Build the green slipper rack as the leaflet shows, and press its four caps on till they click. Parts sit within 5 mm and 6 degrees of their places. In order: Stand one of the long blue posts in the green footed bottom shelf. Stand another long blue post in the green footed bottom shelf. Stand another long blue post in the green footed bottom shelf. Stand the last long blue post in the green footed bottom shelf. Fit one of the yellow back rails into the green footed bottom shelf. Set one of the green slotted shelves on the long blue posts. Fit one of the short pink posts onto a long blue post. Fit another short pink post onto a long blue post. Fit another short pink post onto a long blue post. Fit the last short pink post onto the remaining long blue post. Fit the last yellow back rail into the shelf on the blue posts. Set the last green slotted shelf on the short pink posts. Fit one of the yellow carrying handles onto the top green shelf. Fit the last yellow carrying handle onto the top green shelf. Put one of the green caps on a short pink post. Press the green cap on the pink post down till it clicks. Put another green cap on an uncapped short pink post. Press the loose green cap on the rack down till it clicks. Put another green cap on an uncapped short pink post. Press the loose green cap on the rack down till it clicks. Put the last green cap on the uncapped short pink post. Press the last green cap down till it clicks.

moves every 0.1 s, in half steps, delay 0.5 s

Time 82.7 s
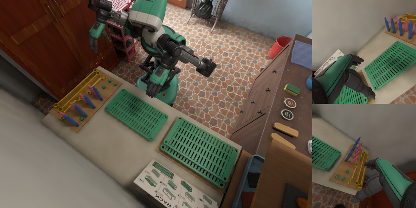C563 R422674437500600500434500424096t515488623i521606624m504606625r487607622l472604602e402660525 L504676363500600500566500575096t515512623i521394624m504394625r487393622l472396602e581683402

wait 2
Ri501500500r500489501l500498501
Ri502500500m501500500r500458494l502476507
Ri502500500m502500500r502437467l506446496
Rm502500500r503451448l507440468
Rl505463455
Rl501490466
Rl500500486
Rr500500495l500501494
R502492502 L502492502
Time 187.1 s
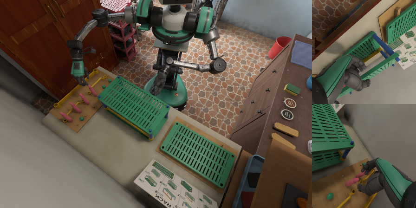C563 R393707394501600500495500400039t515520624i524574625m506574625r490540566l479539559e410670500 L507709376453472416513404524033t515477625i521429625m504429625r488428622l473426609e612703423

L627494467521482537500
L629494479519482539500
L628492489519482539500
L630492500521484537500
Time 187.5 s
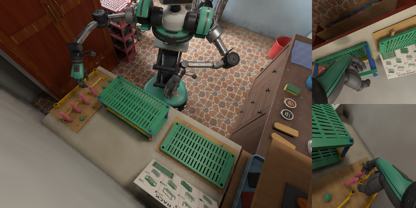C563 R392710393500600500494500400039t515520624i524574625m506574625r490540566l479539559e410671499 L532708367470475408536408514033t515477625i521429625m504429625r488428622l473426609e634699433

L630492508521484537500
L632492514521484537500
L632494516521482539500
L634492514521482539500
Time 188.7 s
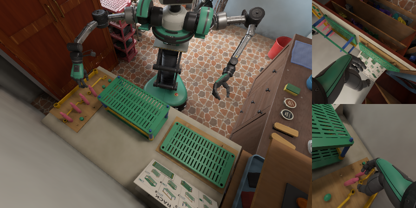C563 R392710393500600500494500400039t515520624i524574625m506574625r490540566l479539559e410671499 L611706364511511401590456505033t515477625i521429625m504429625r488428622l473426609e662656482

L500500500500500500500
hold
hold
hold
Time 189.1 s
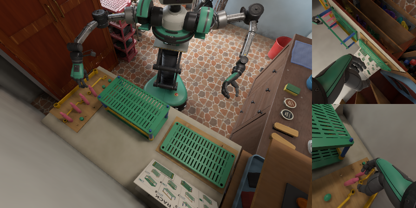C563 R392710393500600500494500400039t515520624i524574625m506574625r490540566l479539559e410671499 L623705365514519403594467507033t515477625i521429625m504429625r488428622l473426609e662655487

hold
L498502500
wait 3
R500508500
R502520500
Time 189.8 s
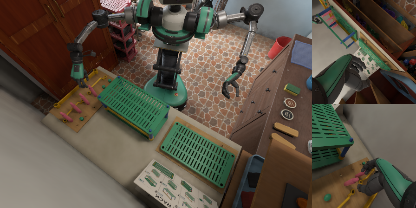C563 R392710393500600500494500400039t515520624i524574625m506574625r490540566l479539559e410671499 L623705365514519403594467507033t515477625i521429625m504429625r488428622l473426609e662655487

R504536500
R504546500t500501500i500499500m500499500
R504552500
R502552500t500502500i500497500m500498500
R502550500t501505500i500498500r500501500
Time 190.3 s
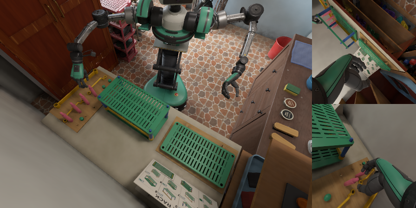C563 R392710393500600500494500400039t515520624i524574625m506574625r490540566l479539559e410671499 L623706365514519403594467507033t515477625i521429625m504429625r488428622l473426609e662655487

R500546500t501510498i499496499m500496499r500501498l500500498
R500538500t500502500i500499500m500499500r500501500l500500501
R500528500t500498500m500499500r500500501l500500501
R500514498
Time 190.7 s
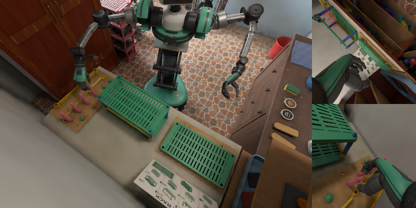C563 R393719393500600500494500400038t515520624i524574625m506573625r490540566l479539559e410673500 L623706365514519403594467507033t515477625i521429625m504429625r488428622l473426609e662655487

hold
R500500500
Rt500502500i500497500m500498500
Rt500504500i500495500m500496500
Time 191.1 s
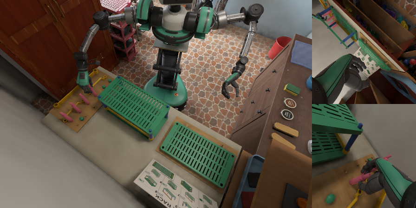C563 R393728393500600500494500400028t516527624i523570625m506570625r490541565l479539558e410675500 L623706365514519403594467507033t515477625i521429625m504429625r488428622l473426609e662655487

Ri500495500m500496500
Rt500504500i500495500m500496500
Rt500503500i500495500m500496500
Rt500503500i500495500m500496500
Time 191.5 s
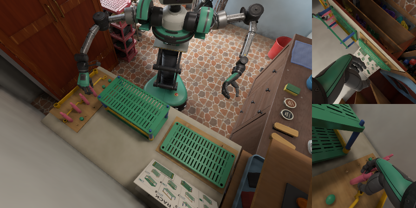C563 R393730393500600500494500400032t515524624i524571625m506570625r490540566l479539560e410675499 L623706365514519403594467507033t515477625i521429625m504429625r488428622l473426609e662655487

Rt500504500i500494500m500496500
Rt500499500i500500499m500496500
Ri499501499m500496500
Rt500505499i499496499m500499500
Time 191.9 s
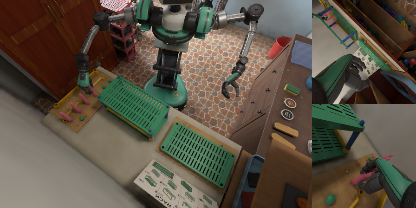C563 R393730393500600500494500400021t515528624i524564625m506565625r490540566l479539560e410675499 L623706365514519403594467507033t515477625i521429625m504429625r488428622l473426609e662655487

Rt501514497i499492499m500497499r500500498l500500498
Rt501515496i499492498m500497498r500500497
Rt501515496i499491497m500495497l501500497
Rt502515496m500494497r500500497
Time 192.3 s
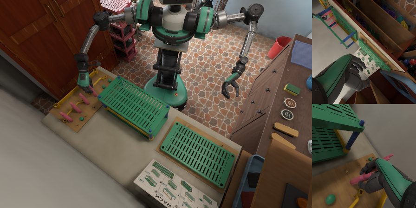C563 R393730393500600500494500400019t515528625i524562625m506561625r490540566l479539560e410675499 L623706365514519403594467507033t515477625i521429625m504429625r488428622l473426609e662655487

Ri498491497r500500497l501501498
Rl500500498
Rr500500497l500500498
hold
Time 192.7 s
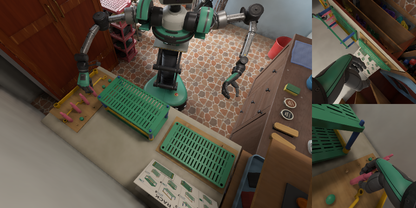C563 R393730393500600500494500400016t515530624i524561626m506561625r490540564l479539558e410675499 L623706365514519403594467507033t515477625i521429625m504429625r488428622l473426609e662655487

R500492500r500500497l500501498
R500480500e500488504
R500460500
R500440500r499501499l500501498
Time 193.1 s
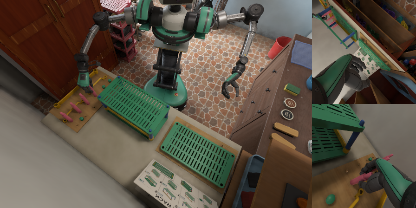C563 R393730393500600500494500400015t515530624i524560625m506561625r491540560l479540555e410675499 L623706365514519403594467507033t515477625i521429625m504429625r488428622l473426609e662655487

R502420502
R502396502
R510380496t503515495i498490497r500501499
R528370489t503516495
R559382480t503517494i498489496m499494497r500502499
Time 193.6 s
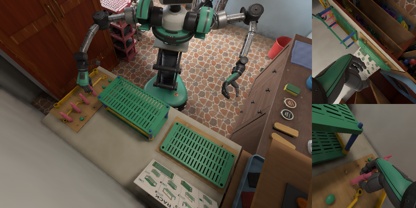C563 R393726393500600500494500400015t515530624i524561625m506561625r491540558l479541553e410674500 L623706365514519403594467507033t515477625i521429625m504429625r488428622l473426609e662655487

R589402468t503518494i498488496m499493497e509474464
R611422461t503519494e511472454
R619432457t503520494i497487496m500492497e515472446
R621440455t503521493i497487495e522476437
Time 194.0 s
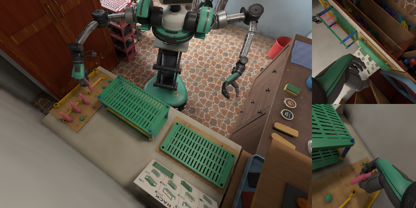C563 R393707393500600500494500400015t515530624i524561626m506561625r490541557l478541551e410670499 L623706365514519403594467507033t515477625i521429625m504429625r488428622l473426609e662655487

R623438455500498498500e526472437
R623438455i498486495
R623442457
R625442455
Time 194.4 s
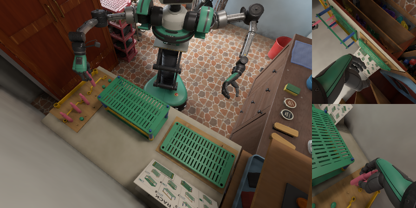C563 R409686387500600500494500400015t515531624i524561626m505560625r490543556l478541551e412665492 L623705365514519403594467507033t515477625i521429625m504429625r488428622l473426609e662655487

R627456455
R629474453e560468430
R631490452e564472434
R633506452e570480436
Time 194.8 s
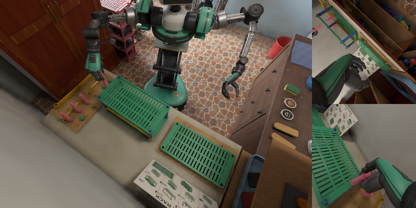C563 R433675379500600500494500400014t515531624i524560626m506560625r490543556l478541551e417660479 L623706365514519403594467507033t515477625i521429625m504429625r488428622l473426609e662655487

R633520452e574488436
R631524452
R631526452
R633526454
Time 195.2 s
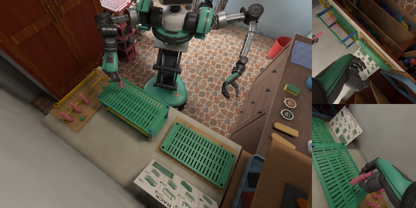C563 R459666369500600500494500400014t515531624i525560626m506560625r490543556l478541551e428653464 L623706365514519403594467507033t515477625i521429625m504429625r488428622l473426609e662655487

R633526454
R621526457e609496463
R603528463
R573526474
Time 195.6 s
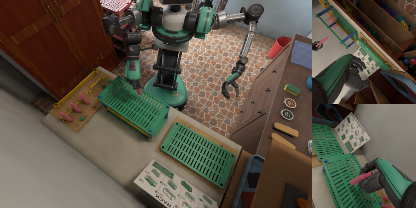C563 R485668360500600500494500400014t515531624i525560626m506560625r490543556l478541551e443650451 L623706365514519403594467507033t515477625i521429625m504429625r488428622l473426609e662655487

R538530487
R510520494
R498510498 L498498500
hold
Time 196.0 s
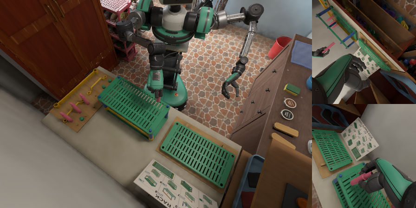C563 R512674350500600500495500400014t515531624i525560626m506560625r490543556l478541551e464650441 L623706365514519403594467507033t515477625i521429625m504429625r488428622l473426609e662655487

hold
Rt504520493i497486494m500493497
R500500502
R502506504500500498500
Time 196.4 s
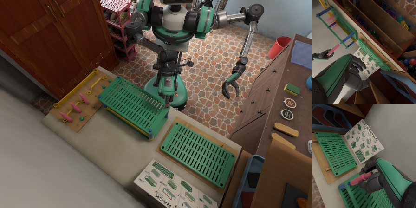C563 R522679347500600500495500400014t515531624i525560626m506560625r490543556l478541551e474651439 L623706365514519403594467507033t515477625i521429625m504429625r488428622l473426609e662655487

R504514508498502496500
R504522506498502496500
R502524504498500498500
R502524502
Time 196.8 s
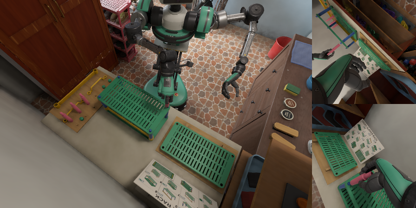C563 R522679347500600500495500400014t515531624i525560626m506560625r490543556l478541551e474652439 L623706365514519403594467507033t515477625i521429625m504429625r488428622l473426609e662655487

R500522502
R500512500
hold
hold
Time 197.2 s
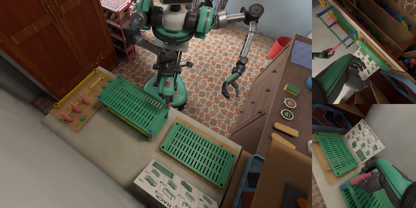C563 R522682348502600499494499400014t516531624i525560625m506560625r490543556l478541551e471653439 L623706365514519403594467507033t515477625i521429625m504429625r488428622l473426609e662655487

hold
Rt502516495i497489496m500495498
Rt501505499i499496499m500498499
Rt500499500i500501500m500501500
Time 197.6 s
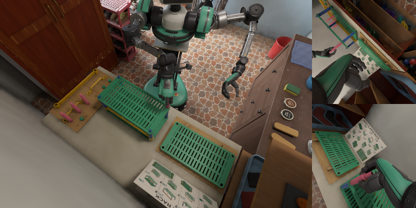C563 R522686348502600498494498400014t516531624i525560625m506560625r490543556l478541551e470655439 L623706365514519403594467507033t515477625i521429625m504429625r488428622l473426609e662655487

Rt500499500i500501500
Rt500499500i500502500m500502500
Rt500498500i500502500m500503500
Rt500495500i500507500m500507500r500499501l500499501
Rr500499502l501498503
Rt500499500i499504500r500498506l500498505
Rr500499504
R498498500t500501500m500501501l500500502
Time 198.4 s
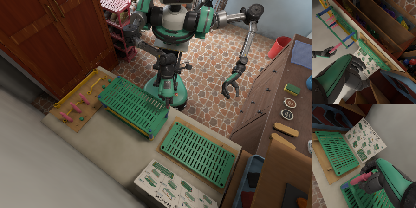C563 R523686348502600498494499400019t515528624i525562625m506561625r490543556l478541551e470655439 L623706365514519403594467507033t515477625i521429625m504429625r488428622l473426609e662655487

R498488500r500500502l501500502
R500472500
R502448502r500500502
R498432502r500500502l500500502
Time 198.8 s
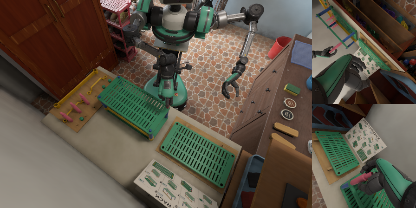C563 R523686348502600498494499400029t515524624i524568625m506568625r490541559l479539554e470655439 L623706365514519403594467507033t515477625i521429625m504429625r488428622l473426609e662655487

R488428504r500500502
R470440507500502500500t500499500i500501500m500501500r500500502l500500502e492468510 Le498500500
R430470514500504500500e444484514
R391500523500506500500i500501500r500499501e401504523
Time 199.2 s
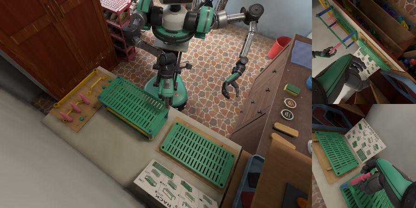C563 R522684348502600498494499400029t515525624i524569625m506569626r490541563l479539557e470654439 L623706365514519403594467507033t515477625i521429625m504429625r488428622l473426609e662655487

R367514528500506500500i500501500e385518529
R365518530502506500500t500499500i500501500m500501500e393520537
R367518528502508500500i500501500e403518545
R369518528502508500500t500498500i500501500m500501500
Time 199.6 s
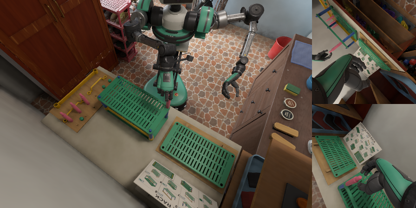C563 R520671348502600498494498400029t515525624i524569625m506569626r490541565l478539559e472648440 L623706365514519403594467507033t515477625i521429625m504429625r488428622l473426609e662655487

R367518528502506500500i500501500
R367520528502506502500i500501500m500501500
R367522528500508502500t500499500i500501500
R369526528500508502500t500499500i500501500m500501500e441520554
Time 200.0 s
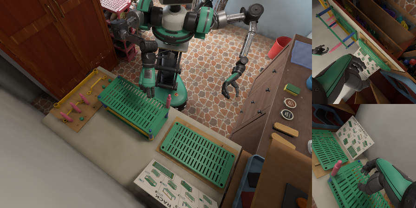C563 R496672353502600498490498401031t515524624i524570625m506570626r490540566l479539560e452650446 L623706365514519403594467507033t515477625i521429625m504429625r488428622l473426609e662655487

R371534529502506500500e446518557
R371538527502506500500t500499500i500501500m500501500e455522553
R373542527500508500500e459524553
R375550527500508502500t500499500i500501500e465524549
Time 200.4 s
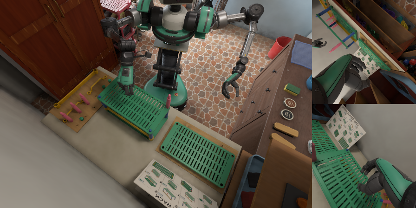C563 R470676359502600499485499401034t515522624i524571625m506571626r490540566l479539560e435655456 L623706365514519403594467507033t515477625i521429625m504429625r488428622l473426609e662655487

R377552527500508502500
R377552527502506502500t500499500m500501500
R375552527500506500500
R375550527500508500500t500499500i500501500
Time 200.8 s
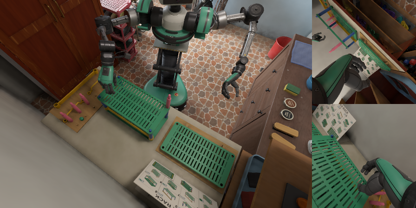C563 R444682364501600499480499402036t515521624i524572626m506572626r490540566l479539560e424659467 L623706365514519403594467507033t515477625i521429625m504429625r488428622l473426609e662655487

R377552527500508502500
R381552527500508502500e492510514
R395548523500506502500
R417542518
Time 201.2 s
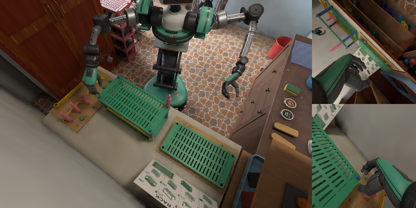C563 R419693370501600500475500403038t515521624i524573626m506573626r490540566l479539560e418664476 L623706365514519403594467507033t515477625i521429625m504429625r488428622l473426609e662655487

R454536511500502502500
R480528503
R496516500
hold
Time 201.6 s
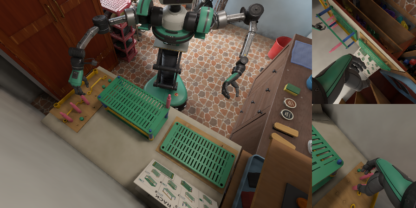C563 R394703375500600500471500404039t515520624i524574626m506574626r490540566l479539560e415668481 L623706365514519403594467507033t515477625i521429625m504429625r488428622l473426609e662655487

hold
hold
R498512500
R498526498i500499500
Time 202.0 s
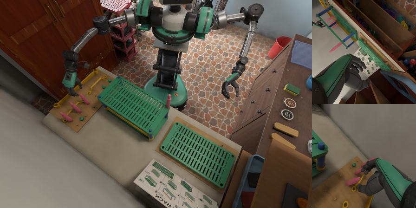C563 R383711378500600500469500405039t515520624i524574626m506574626r490540566l479539560e415670481 L623706365514519403594467507033t515477625i521429625m504429625r488428622l473426609e662655487

R496546496
R496554494t500502500i500498500m500498500
R498560496t501506500i500497500m500496499l500500499
R500556498t500502500m500497500l501500500
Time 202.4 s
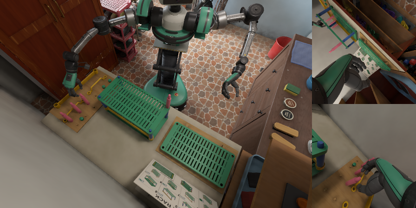C563 R383711378500600500469500405039t515520624i524574626m506574626r490540566l479539560e415671481 L623706365514519403594467507033t515477625i521429625m504429625r488428622l473426609e662655487

R500548500t500503499i500497499m500497499
R500536502t500499500i500499500m500499500
R500520500m500501500
Rt500499500m500501500
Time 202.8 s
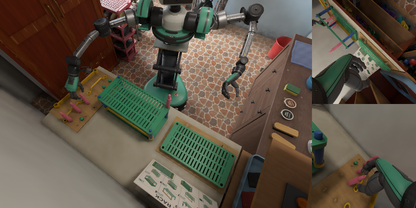C563 R382721377500600500469500405037t515521624i524573626m506573626r490540566l479539560e415673480 L623706365514519403594467507033t515477625i521429625m504429625r488428622l473426609e662655487

R500498500
Rt500502500i500497500m500497500
Rt500504500i500494500m500495500
hold
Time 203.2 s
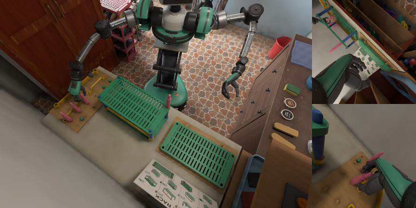C563 R382730377500600500469500405031t515524624i524570625m506570625r490540566l479539560e416677480 L623706365514519403594467507033t515477625i521429625m504429625r488428622l473426609e662655487

Rt500504500i500494500m500495500
Ri500494500m500495500
Rt500503500i500494500m500495500
Rt500499500i500499499m500495500
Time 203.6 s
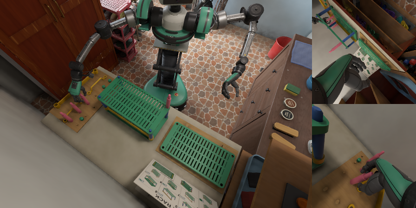C563 R382730377500600500469500405030t515524624i524568626m506569625r490540566l479539560e416677480 L623706365514519403594467507033t515477625i521429625m504429625r488428622l473426609e662655487

R500500500m500495500
Rt500502500i499497500m500500499
Rt501511498i499493499m500498498r500500499l500500499
Rt501518495i498491497m500495497r500500497l500500497
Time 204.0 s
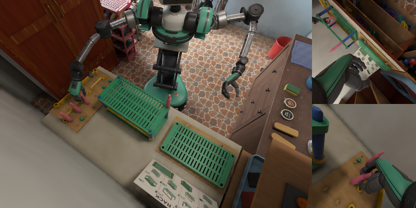C563 R382730377500600500469500405019t515528624i524561626m506562625r490540566l479539560e416677480 L623706365514519403594467507033t515477625i521429625m504429625r488428622l473426609e662655487

hold
Ri498491497m499493498r500500497l501500497
Rt502514496r500500497
Rt502515496i498490497r500500497l501501498
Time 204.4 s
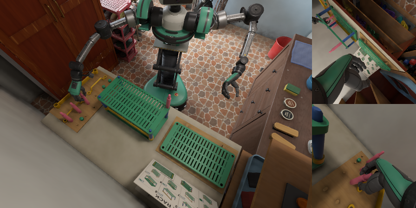C563 R382730377500600500469500405018t515527624i524560626m506560625r490540566l479539560e416677480 L623706365514519403594467507033t515477625i521429625m504429625r488428622l473426609e662655487

Rm500493497r500500497l500500498
hold
Rt502517495i499490496r500501497l500500498
R500492500i499489496l500501498
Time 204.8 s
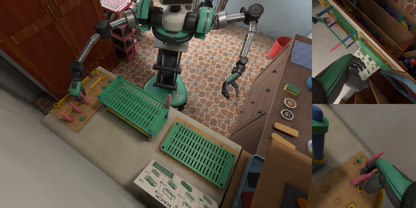C563 R382730377500600500469500405015t515529624i524560626m506560625r490540562l479539556e416677480 L623706365514519403594467507033t515477625i521429625m504429625r488428622l473426609e662655487

R500480500t503518495
R504462502m500493497r499501499l500501499
R512446506500498500500l500501499e494478514
R530430513500496500500t503519494r499501499e487468524
R557418522500492500500i497489496r500501499l500501499e483468538
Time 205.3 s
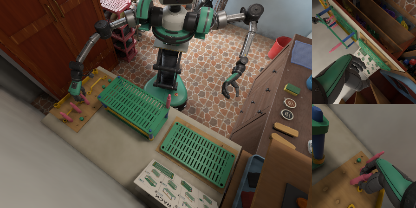C563 R382730377500600500469500405015t515529624i524559626m506559625r491540559l479539553e416677480 L623706365514519403594467507033t515477625i521429625m504429625r488428622l473426609e662655487

R577410530500490498500t503520493m499492496r500502499
R589402536500488498500t503521493i497488496m499491496
R593400537500486500500
R599404539502486500500i497487495
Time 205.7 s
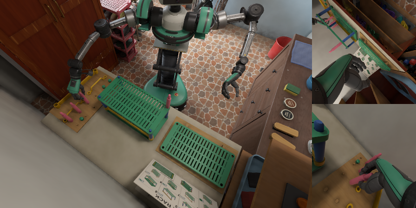C563 R383724377500600500469500405015t515529624i525559625m506559625r490541557l479541552e415675481 L623706365514519403594467507033t515477625i521429625m504429625r488428622l473426609e662655487

R603410539502486498500
R609418543502486498500
R615428545502486498500
R621436545500486500500
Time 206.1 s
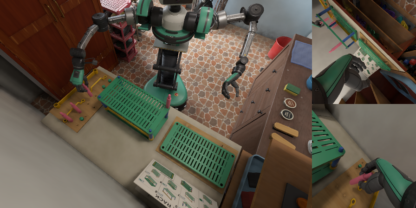C563 R396706382500600499475499403014t515530624i525559626m506559625r490543556l478542551e412669490 L623706365514519403594467507033t515477625i521429625m504429625r488428622l473426609e662655487

R613450543502486500500e500482504
R599462537502488498500
R569482526502492498500
R538504513
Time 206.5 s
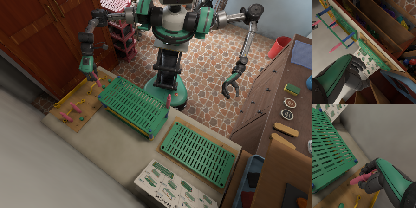C563 R416689390499600499484499401014t515529624i524559626m506559625r490543556l478542551e411666495 L623706365514519403594467507033t515477625i521429625m504429625r488428622l473426609e662655487

R512514504
R502510502
hold
hold
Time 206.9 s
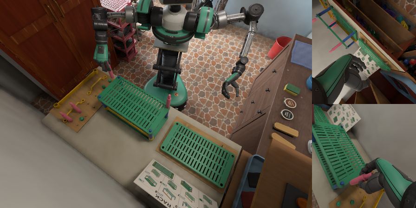C563 R438678399499600499492499400014t515529624i524559626m506559625r490543556l478542551e411663496 L623706365514519403594467507033t515477625i521429625m504429625r488428622l473426609e662655487

hold
R506506502
R510514504i497487495m500492497
R508522504500500498500
